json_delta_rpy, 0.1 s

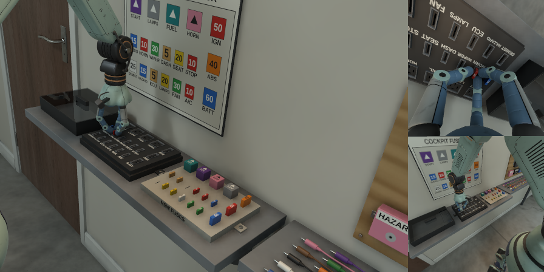R 476 -6 47, 0 0 -100, 27 96 0, 10, tips 0 -15 145, 9 8 144, -9 8 144. Base. Camera -297 -698 552, 80 40 -44, 49 -86 11

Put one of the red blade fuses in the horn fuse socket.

{"arm": {"position": {"x": 0.0, "y": 0.2, "z": 1.0}, "grip": 0.14, "index": {"index_x": 1.0, "index_y": -0.2, "index_z": 0.0}, "middle": {"middle_x": -1.1, "middle_y": 0.0, "middle_z": 0.1}}}
